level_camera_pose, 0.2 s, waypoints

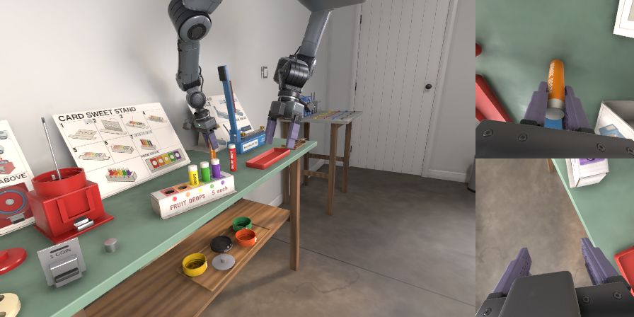R 116 182 747, -27 94 -21, -62 0 79, 78. L -123 251 1037, 22 96 16, -62 1 79, 24. Base. Camera 1176, -2 29 96, 100 6 0
R529545437473594479438500579078 L469563509522596516438501579024 B500500500

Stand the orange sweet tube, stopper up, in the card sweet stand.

L469562509522596516438500579019
